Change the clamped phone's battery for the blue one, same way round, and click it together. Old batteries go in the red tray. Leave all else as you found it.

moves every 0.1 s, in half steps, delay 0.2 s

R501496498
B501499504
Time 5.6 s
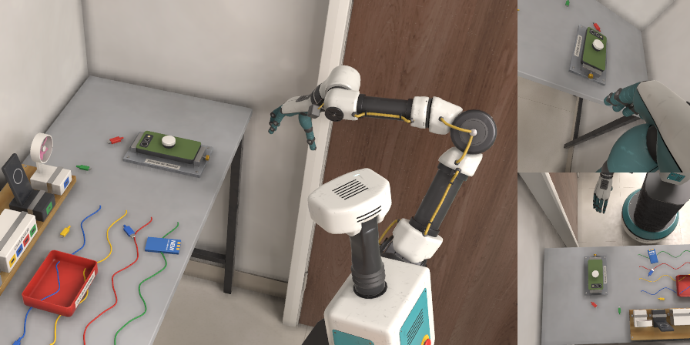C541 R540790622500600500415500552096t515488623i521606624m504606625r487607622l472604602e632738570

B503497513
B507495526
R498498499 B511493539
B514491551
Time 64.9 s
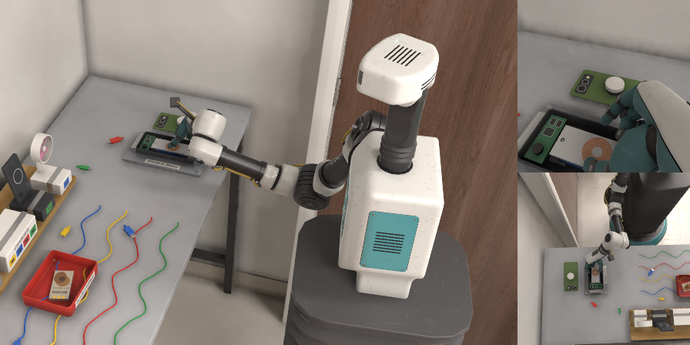C541 R463825661442581510516500599029t515516624i515577625m506543573r490541562l478540557e559814608

R513490557501462512500r500500502l500500501
R515494554499464513500t500501500l500500501
R515496554497464513500r500499501
R513498555497462513500r500499501
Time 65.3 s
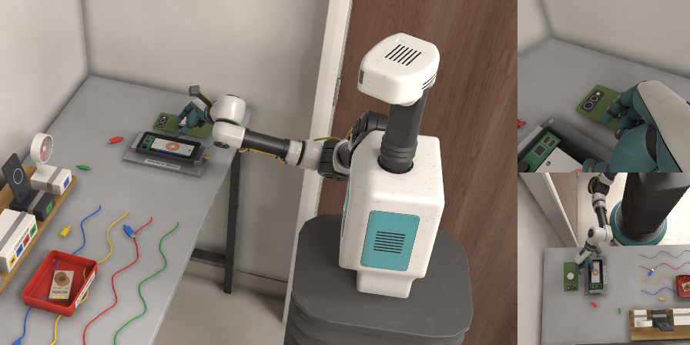C541 R465824672435575493490500599030t515516624i515578625m506543574r490541564l478540559e575804626

R512498553497464511500r500499501l501499501
R512500553497468511500
R511502549496470509500
R510502543496474509500
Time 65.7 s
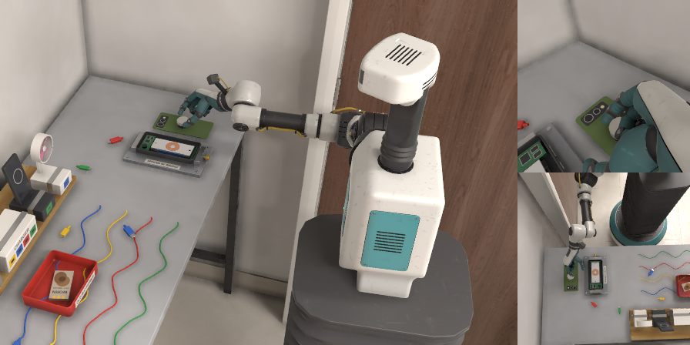C541 R468824683433569474465501594029t515516624i515578625m506543574r490540566l479539560e583790638

R508502537498478507500
R507504535498478507500
R508508531497478505500
R508514531495478505500
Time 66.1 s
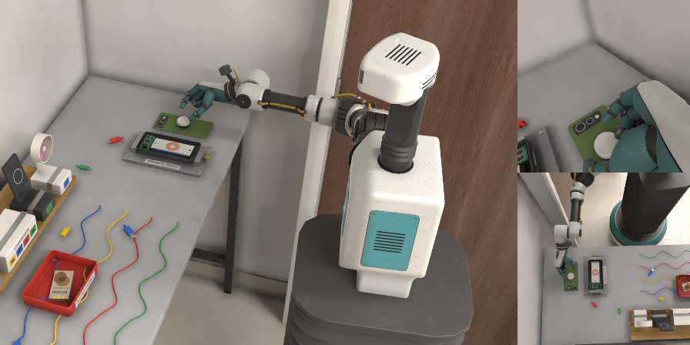C541 R469825692435565461449500586029t515516624i515578625m506543574r490540566l479539560e579785641

R503514520497482505500
R499504504499490504500
hold
hold
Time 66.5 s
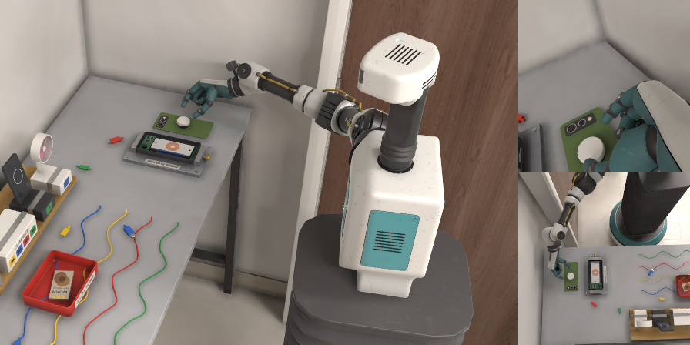C541 R470828697437561452439500579029t515516624i515578625m506543574r490540566l479539560e568783641

hold
R503496495
hold
R498504492
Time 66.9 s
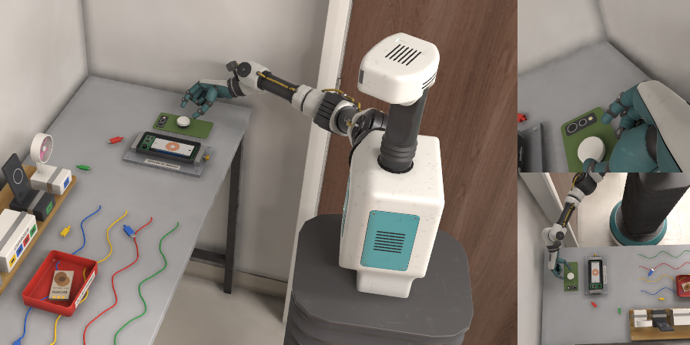C541 R470828697438562452439500579029t515516624i515578625m506543574r490540566l479539560e568783641

R490518484
R484528478
R482530478
R488520485
R495508491
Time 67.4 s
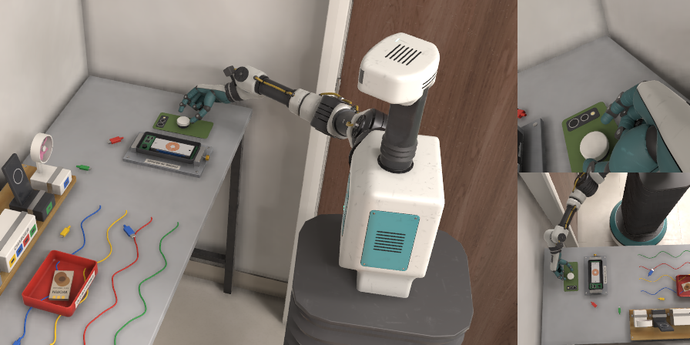C541 R468833694438562452439500579029t515516624i515578625m506543574r490540566l479539560e564786638

hold
hold
Rt500505500i500495500
hold
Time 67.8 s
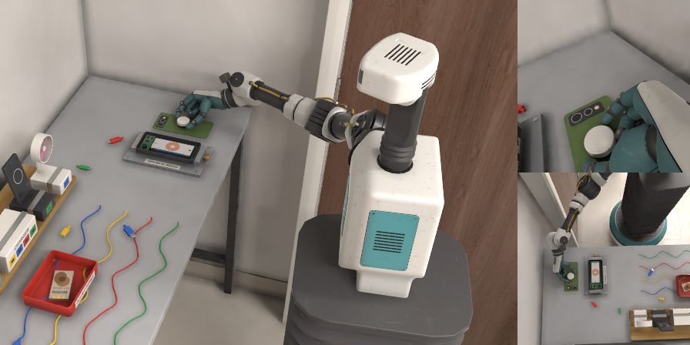C541 R466836693438562452439500579029t515516624i515578625m506543574r490540566l479539560e563787637

Ri500495500
Rt500504500i500496500
Ri500496500
Rt500499500i499500500
Rt500506499i500493499m500500499r500500499l500500499
Rt501514497i502486497m500500497r500500497l500500497
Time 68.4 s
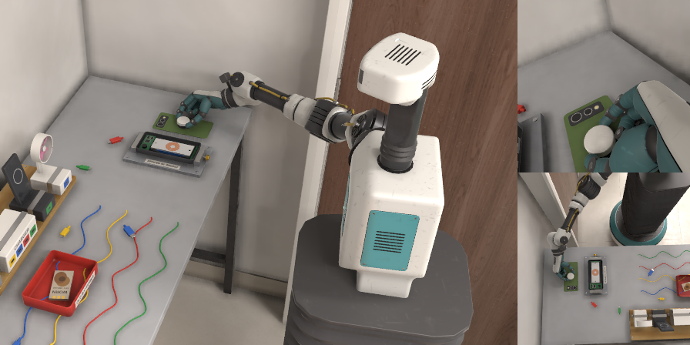C541 R466836693438562452439500579021t515521624i515572625m506543574r490540566l479539560e563787637

Rt502520495i503481495m500500497l501500497
Rm500500497r500500497
R503488495t501520495i502480495m500500497r500500497l501501497
R503474495t501517496i501483496m500500497
R500456485t501511498i501489498m500500497r500500497l500500498
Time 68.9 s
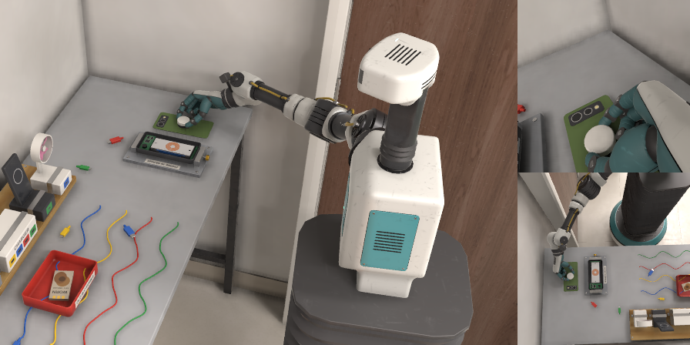C541 R466835693438562452439500579018t515523624i516570625m506543570r490540562l479539556e563787637

R494442464t501508498i501491498m500500497r500500497l500500498
R490442441m500500497l500500498
R486450417500502500500t501510498i501490498m500500497r500501498l500501498
R482462401t501513497i501488497m500501498
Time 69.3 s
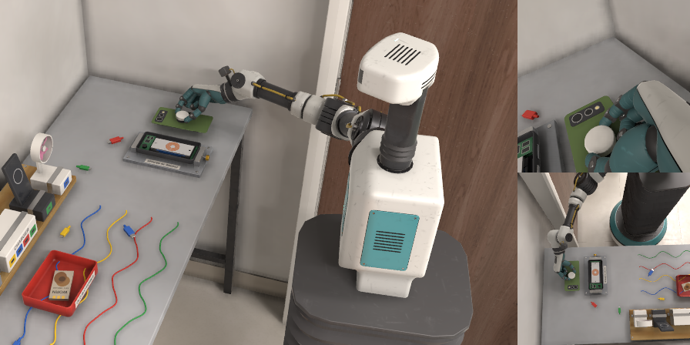C541 R465826687438562452439500579020t515522624i515570625m506544566r491540558l479540553e573786640

R479472392t502515497i502486497m500501498r499501499l500501499
R480486394t502517496i503484496m500501499r499501499l500501499
R483502413t502519495i503482495
R488510439t501520495i502481494r500502499l500501499
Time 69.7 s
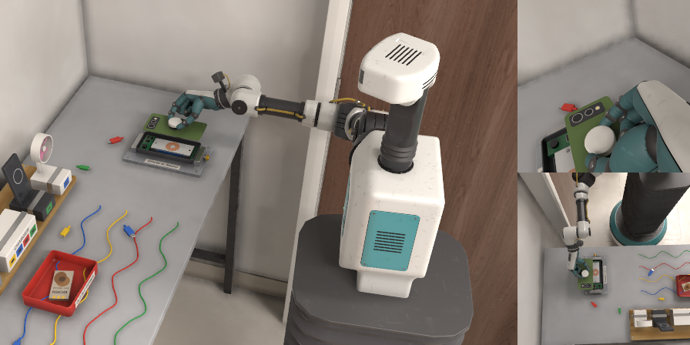C541 R461820666437562453440500580019t515523624i515570625m506545563r490541557l478541552e581790638

R494506469t501519496i502482495
Rt501513497i502488497
Rt501509499i501492499
hold
